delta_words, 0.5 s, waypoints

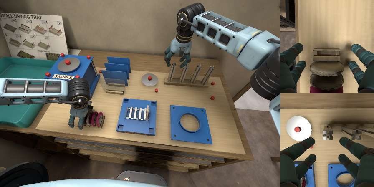R 172 413 489, 2 99 14, 99 0 -12, 43, tips 19 -30 131, 19 30 131, -19 30 131, -19 -30 131. L -277 546 263, -34 94 4, 11 0 99, 85, tips 19 51 131, 19 -51 131, -19 -51 131, -19 51 131. Base. Head 7 54. Camera 1465, 0 81 59, 100 0 0

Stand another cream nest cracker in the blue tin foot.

R right 0 open 1t500499500i500500500m500500500r500500500 L right 3 up 2 near 1 tipaway 0 open 1t500500500i500500500m500500500r500500501 B500500500
